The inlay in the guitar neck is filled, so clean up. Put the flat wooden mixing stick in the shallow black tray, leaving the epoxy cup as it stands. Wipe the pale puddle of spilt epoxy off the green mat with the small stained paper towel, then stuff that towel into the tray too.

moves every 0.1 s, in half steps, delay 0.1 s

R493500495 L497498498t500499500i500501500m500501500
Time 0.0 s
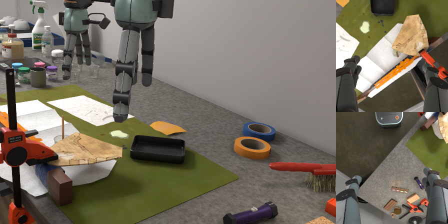C521 R492540372500600500509500600126t500425646i512574647m488574647e418501347 L448565487500600500491500400126t500575645i512426647m488426647e373493511

L494502498497498501500t500491500i500509500m500509500
L491506496495492504500t500488500i500512500m500512500
L485514494489486505500t500489500i500511500m500511500
L480522494484480509500t500492500i500511500m500511500
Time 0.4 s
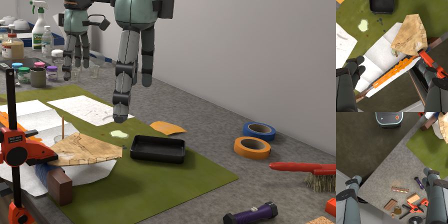C521 R492541372500600500509500600126t500425646i512574647m488574647e418501347 L448566487499600498493498400115t500567646i512435647m488435647e373494512

L477528494480474511500t500494500i500511500m500511500
L479528498481472514500t500494500i500511500m500511500
L482524498481472514500t500494500i500511500m500511500
R493498495 L484520499482472516500t500493500i500511500m500511500
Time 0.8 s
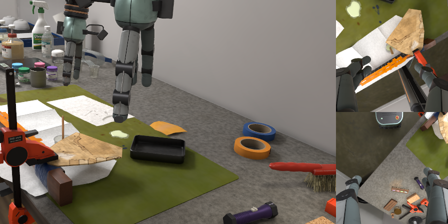C521 R492541373500600500509500600126t500425646i512574647m488574647e418501347 L444572486492598483513484402090t500557646i512449647m488449647e372508517

L484518501481472516500t500492500i500511500m500511500
L487516505481474516500t500492500i500511500m500511500
L488516504483474515500t500491500i500512500m500512500
L489512505482472516500t500491500i500512500m500512500
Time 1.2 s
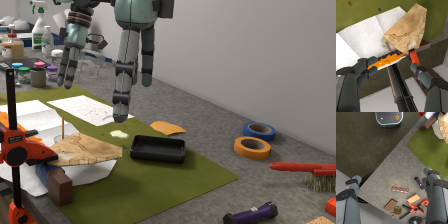C521 R492540372500600500509500600126t500425646i512574647m488574647e418501347 L442576486486594468534474410068t500547646i512463647m488463647e371518519

L490512500482472516500t500491500i500511500m500511500e503506499
L491510499483474518500t500489500i500506500m500506500e507476497
L491508496483476518500t500488500i500504500m500504500e511466495
L491506492482476519500i500501500m500501500
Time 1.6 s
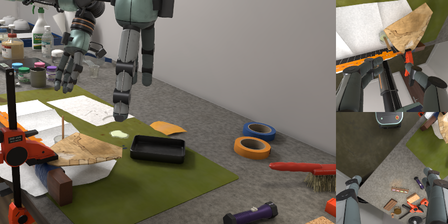C521 R492540373500600500509500600126t500425646i512574647m488574647e418501347 L441579486483588455552469420046t500537646i512474647m488474647e372521519

L492506490481474521500t500493498i500507498m500507498
L494506491482474519500t500495500i500501500m500501500
L495508494482476519500t500492498i500505499m500505499
L496506495481476521500t500499500i500498500m500498500
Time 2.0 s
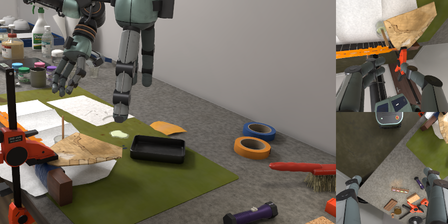C521 R492541372500600500509500600126t500425646i512574647m488574647e418502347 L441581484480577439571468437031t500526645i512477646m488477646e374516518

L496506495481476521500i500498500m500498500
L496506495482478519500
L495506497481478521500
L495506497483478522500
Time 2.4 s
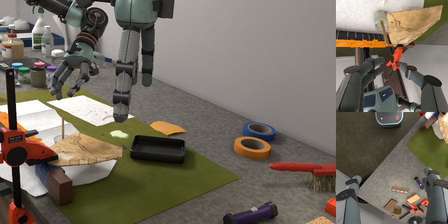C521 R492540372500600500509500600126t500425646i512574647m488574647e418502347 L441582484481566427583472452032t500525645i512476646m488476646e379513516

L495506497483478522500
L497506498483478522500
L498508496483476522500
L498510496483478522500
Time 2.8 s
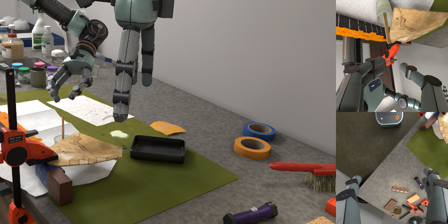C521 R492540372500600500509500600126t500425646i512574647m488574647e418502347 L441584483484551416594482471032t500526645i512476646m488476646e383513515

L495508497483478522500
L495508497483478522500
L497508498485480519500
L497506498490486515500
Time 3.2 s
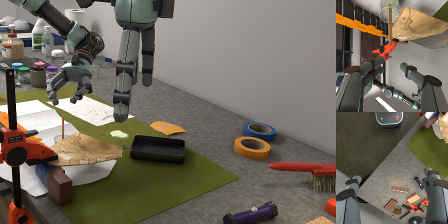C521 R492540372500600500509500600126t500425646i512574647m488574647e418502347 L442586483491538408599495488032t500526645i512476646m488476646e386515514

L496500495494492508500
hold
hold
L496496499500500500500
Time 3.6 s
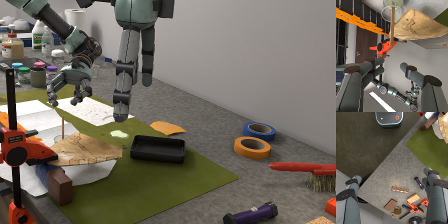C521 R492540372500600500509500600126t500425646i512574647m488574647e418502347 L442587483494534406600500493032t500526645i512476646m488476646e387516514

hold
R493502495 L497498498
R493510495e500508500 L497508498e508508496
R493526495e500526500 L495524497e508526496
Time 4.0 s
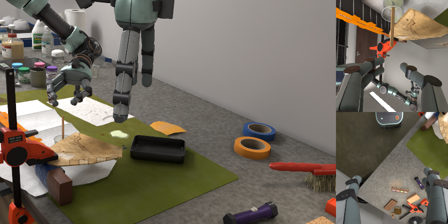C521 R492541372500600500509500600126t500425646i512574647m488574647e418501347 L442587483494534406600500493032t500526645i512476646m488476646e388516514

R492544497e494530501 L495540497e512538493
R492554497e492526502 L497552498e520542492
R492548497e494530501 L498546499e517542492
R493542495e500544500 L497540498e508542496
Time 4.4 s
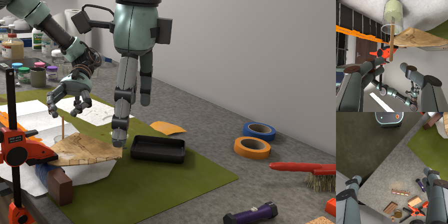C521 R492550372500600500509500600126t500425646i512574647m488574647e417505347 L442597483494534406600500493032t500526645i512476646m488476646e389523513

R495536497e503550499 L497534498e501542498
R493526495e510566500 L495526497e493540503
R492514497e510554500 Le493526503
hold
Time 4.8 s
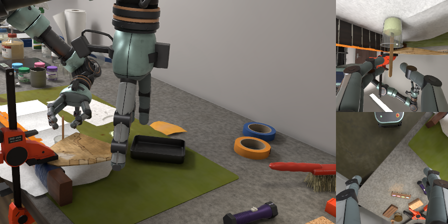C521 R492556372500600500509500600126t500425646i512574647m488574647e418514347 L442603483494534406600500493032t500526645i512476646m488476646e389532513

hold
hold
hold
Lt500496500i500504500m500504500
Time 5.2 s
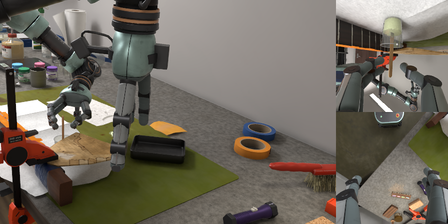C521 R492557372500600500509500600126t500425646i512574647m488574647e418517347 L442603483494534406600500493032t500526645i512476646m488476646e388533514

hold
Lt500496500i500504500m500504500
Lt500496500i500504500m500504500
Lt500496500i500504500m500504500
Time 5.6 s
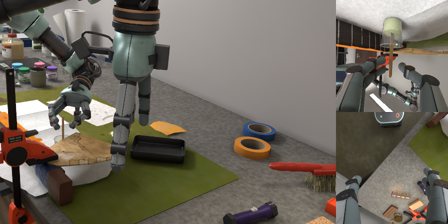C521 R492557372500600500509500600126t500425646i512574647m488574647e418517347 L442603483494534406600500493025t500522645i512480646m488480646e388533514

Lt500496500i500504500m500504500
Lt500496500i500504500m500504500
Lt500496500i500504500m500504500
Lt500496500i500504500m500504500
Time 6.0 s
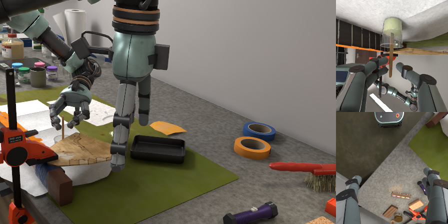C521 R492557372500600500509500600126t500425646i512574647m488574647e418517347 L442603483494534406600500493015t500516645i512485646m488485646e388533514

Lt500496500i500504500m500504500
Lt500496500i500504500m500504500
Lt500496500i500504500m500504500
Lt500496500i500504500m500504500
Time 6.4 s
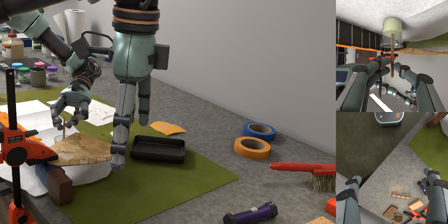C521 R492557372500600500509500600126t500425646i512574647m488574647e418517347 L442603483494534406600500493005t500511645i512489646m488489646e388533514

Lt500496500i500504500m500504500
Lt500496500i500504500m500504500
Lt500498499i500502499m500502499
Lt500493497i500506498m500506498
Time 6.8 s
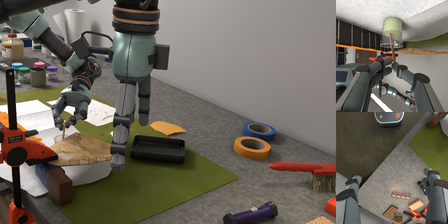C521 R492557372500600500509500600126t500425646i512574647m488574647e418517347 L442603483494534406600500493000t500507645i512494646m488494646e388533514

Lt500488494i500510496m500510496
Lt500487494i500510496m500510496
Lt500495498i500504499m500504499
Lt500501500i500499500m500499500
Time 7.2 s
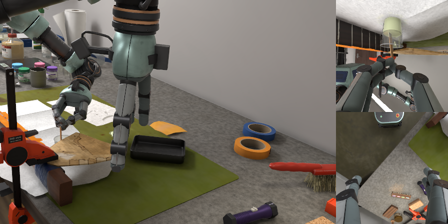C521 R492557372500600500509500600126t500425646i512574647m488574647e418517347 L442603483494534406600500493000t500503644i512497645m488497645e388533514

hold
Lt500499500i500501500m500501500
Li500501500m500501500
hold
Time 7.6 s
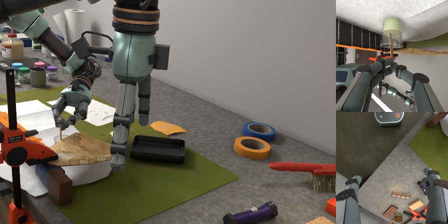C521 R492557372500600500509500600126t500425646i512574647m488574647e418517347 L442603483494534406600500493000t500505644i512495646m488495646e388533514

hold
hold
hold
hold
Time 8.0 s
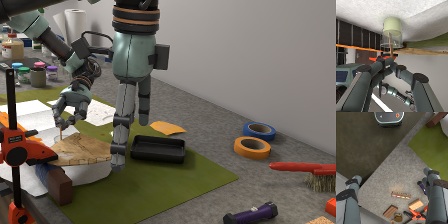C521 R492557372500600500509500600126t500425646i512574647m488574647e418517347 L442603483494534406600500493000t500505645i512495646m488495646e388533514

L497490498
L497482498
L497470498
L495458497
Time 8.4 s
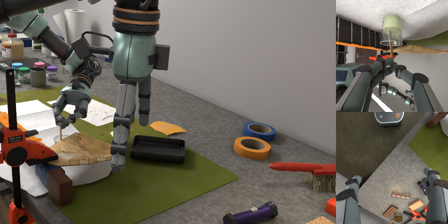C521 R492557372500600500509500600126t500425646i512574647m488574647e418517347 L442602483494534406600500494000t500505645i512495646m488495646e386533514

L494446498
L494442498
L494448498
L493460495e459570511
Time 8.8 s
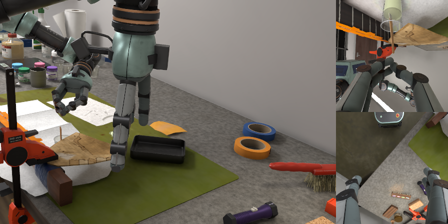C521 R492557372500600500509500600126t500425646i512574647m488574647e418517347 L442592483494534406600500494000t500505645i512495646m488495646e376537518

L497472493e474560506
L498480492
hold
L495492494
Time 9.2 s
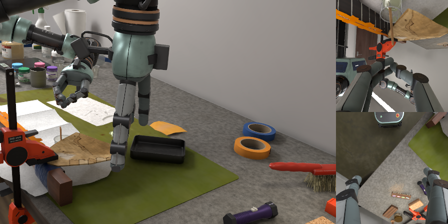C521 R492557372500600500509500600126t500425646i512574647m488574647e418517347 L443587482494534406600500493000t500505645i512495646m488495646e371546519

hold
hold
hold
hold
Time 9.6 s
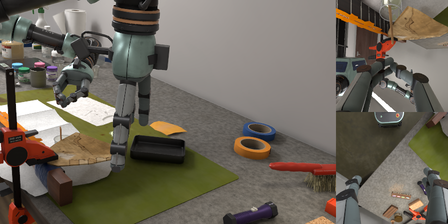C521 R492557372500600500509500600126t500425646i512574647m488574647e418517347 L443587482494534406600500493000t500505645i512495646m488495646e371546519

L492500497502500501500t500500499
L492504494t500505500i500495500m500495500
L493510493503500502500t500513501i500488501m500488501
L492518490505498503500t500515502i500485501m500485501e500502500
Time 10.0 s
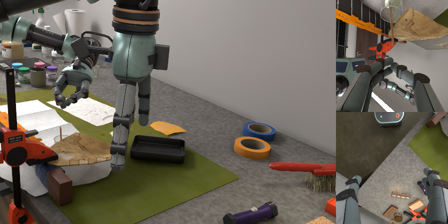C521 R492557372500600500509500600126t500425646i512574647m488574647e418517347 L443588482493535406600501493000t500507644i512493646m488493646e371546519

L492526487508498506500t500511501e496516499
L491530484510498507500t500506500i500494500m500494500e493544500
Re503508499 L495532482510498507500e491562496
L496534481510498507500
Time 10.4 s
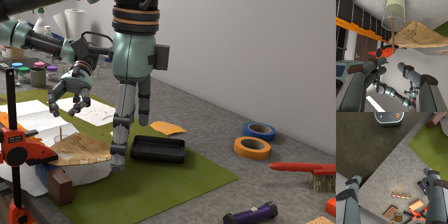C521 R492557372500600500509500600126t500425646i512574647m488574647e418516347 L442593480493539408600505494022t500520646i512481647m488481647e370550519

L496536481510498507500
L497532483508498506500
L496528485508498506500
L496524488507498505500
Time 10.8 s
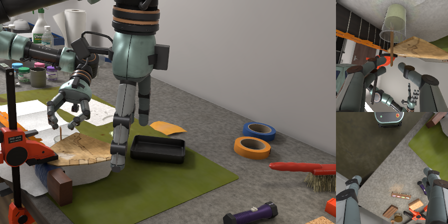C521 R492557372500600500509500600126t500425646i512574647m488574647e418517347 L443602476492545411599510496024t500521645i512480647m488480647e369560518

L497516491505498503500
L496508492
L496502495502500501500
L495500497
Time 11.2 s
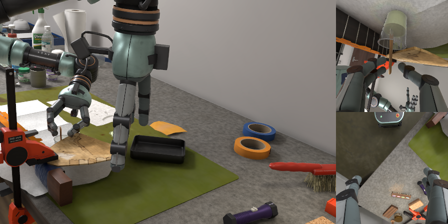C521 R492557372500600500509500600126t500425646i512574647m488574647e418517347 L443605475492547412599513498024t500521645i512480647m488480647e369564517

hold
hold
hold
hold
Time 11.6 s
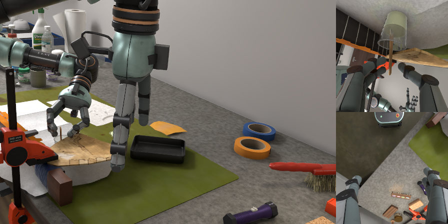C521 R492557372500600500509500600126t500425646i512574647m488574647e418517347 L443605475492547412599513498024t500521645i512480647m488480647e369564517

L494496498
L492494497
L491494496
hold
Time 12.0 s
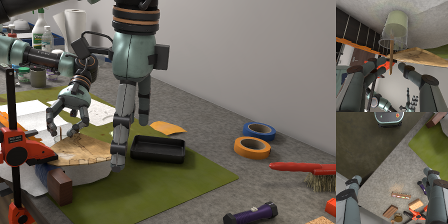C521 R492557372500600500509500600126t500425646i512574647m488574647e418517347 L442605475492547412599513498024t500521645i512480647m488480647e369563517

hold
hold
Lt500495500i500505500m500505500
hold
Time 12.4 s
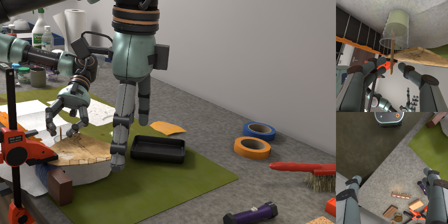C521 R492557372500600500509500600126t500425646i512574647m488574647e418517347 L442605475492547412599513498024t500521645i512480647m488480647e369562518

Lt500495500i500505500m500505500
Lt500495500i500506500m500506500
Lt500495500i500505500m500505500
Lt500495500i500506500m500506500
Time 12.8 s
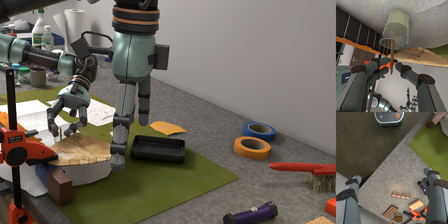C521 R492557372500600500509500600126t500425646i512574647m488574647e418517347 L442605475492547412599513498010t500514645i512487647m488487647e369562518

Lt500495500i500506500m500506500
Lt500495500i500506500m500506500
Lt500495500i500505500m500505500
Lt500497499i500503499m500503499
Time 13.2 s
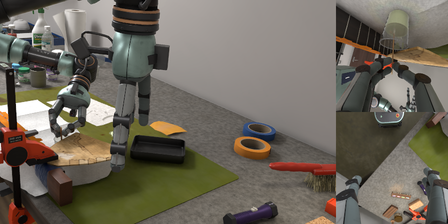C521 R492557372500600500509500600126t500425646i512574647m488574647e418517347 L442605475492547412599513498000t500509646i512493647m488493647e369562518

Lt500492495i500507496m500506496
Lt500487492i500511494m500511494
Lt500486492
Lt500486493m500511495
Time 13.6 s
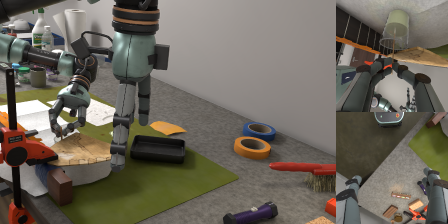C521 R492557372500600500509500600126t500425646i512574647m488574647e418517347 L442605475492547412599513498000t500508645i512494646m488494646e369562518

Lt500487494i500511495
hold
hold
hold
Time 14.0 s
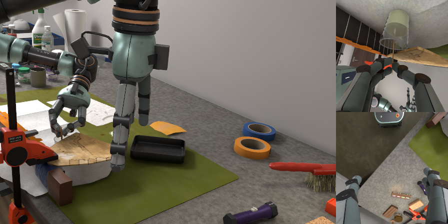C521 R492557372500600500509500600126t500425646i512574647m488574647e418517347 L442605475492547412599513498000t500508645i512494646m488494646e369562518

hold
hold
R495494497e500502500 L497492498
R495482497e502488501 L497480498e501490498
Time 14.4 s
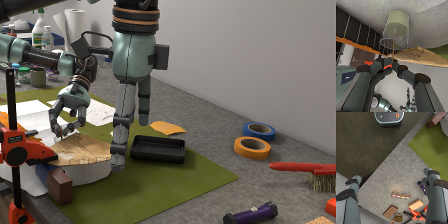C521 R492557372500600500509500600126t500425646i512574647m488574647e418517347 L442605475492547412599513498000t500508645i512494646m488494646e369562518

R493464495e500470500 L497462498e501472498
R493450495e503466499 L494448498e502452501
R493442495e506468499 L492440497e501444503
R495444497e504464501 L494440498e502446501
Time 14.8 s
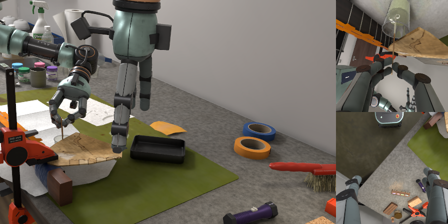C521 R492550372500600500509500600126t500425646i512574647m488574647e418512347 L442599475492547412599513498000t500508645i512494646m488494646e369555518

R494448498e502456501 L497444498e500454500
R494458498e499452502 L495456497e499468497
R494468498e496446502 L494468498e499482494
Re496468499 L494482498
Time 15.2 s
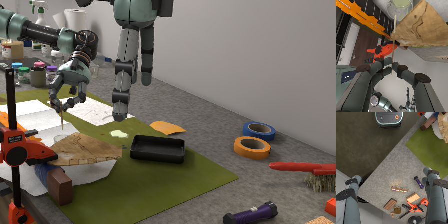C521 R492539372500600500509500600126t500425646i512574647m488574647e419503347 L442587475492547412599513498000t500508645i512494646m488494646e369544518

hold
L497498498
hold
hold
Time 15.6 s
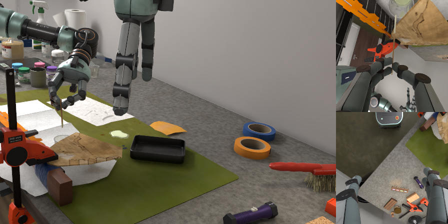C521 R492538373500600500509500600126t500425646i512574647m488574647e418499347 L442586475492547412599513498000t500508645i512494646m488494646e369543518

L502492501502496501500
L510486507505492503500
L525480513509488504500
L539476517513484506500
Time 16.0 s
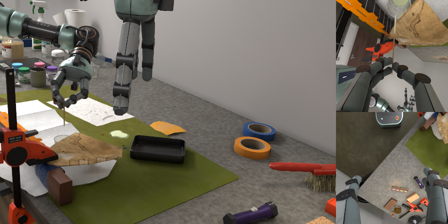C521 R492538373500600500509500600126t500425646i512574647m488574647e418499347 L444585476494549413599514501000t500508645i512494646m488494646e369543518

L551478521518478510500
L559484521522474510500
R493498495 L562498518525472510500
L563510514525472510500
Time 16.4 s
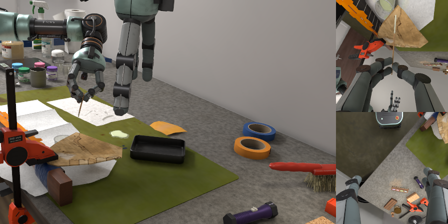C521 R492538373500600500509500600126t500425646i512574647m488574647e418499347 L456582481504560420596519519000t500508645i512494646m488494646e374549515

L565522511526472508500
L568530507527472506500
L570538507527472506500
L573540506527472506500
